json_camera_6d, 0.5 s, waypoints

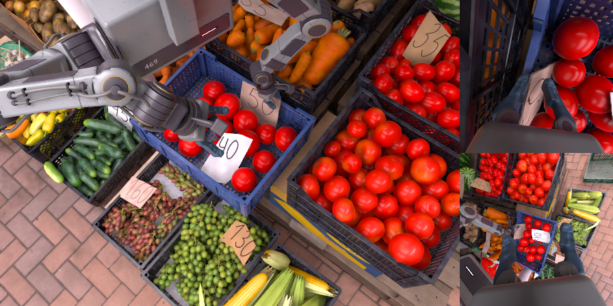R -21 -44 833, 60 22 77, -13 98 -18, 72. L 162 -185 1498, 35 44 83, -58 80 -18, 19. Base. Camera 1671, -6 -41 -91
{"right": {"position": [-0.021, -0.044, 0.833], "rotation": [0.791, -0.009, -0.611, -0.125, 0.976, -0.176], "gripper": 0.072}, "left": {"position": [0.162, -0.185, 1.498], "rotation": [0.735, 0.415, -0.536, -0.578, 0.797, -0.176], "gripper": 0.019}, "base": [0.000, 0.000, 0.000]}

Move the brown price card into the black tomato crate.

{"right": {"position": [-0.021, -0.044, 0.833], "rotation": [0.791, -0.009, -0.611, -0.125, 0.976, -0.176], "gripper": 0.072}, "left": {"position": [0.154, -0.178, 1.488], "rotation": [0.736, 0.416, -0.534, -0.578, 0.796, -0.177], "gripper": 0.000}, "base": [0.000, 0.000, 0.000]}
